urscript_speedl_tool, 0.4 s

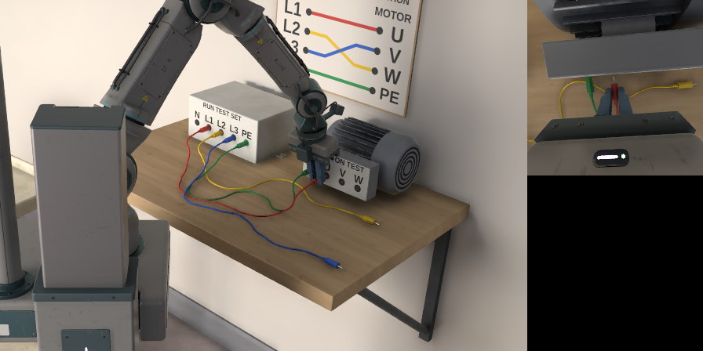R 169 805 1652, 19 96 22, 76 0 -66, 11. Base. Camera 863, 2 44 90, 100 -5 0

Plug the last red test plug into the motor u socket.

speedl(in_tool([0.022, -0.001, 0.008, 0.00, 0.00, 0.00]), a=5)
rq_move(255)
set_base([0.000, 0.000, 0.000])
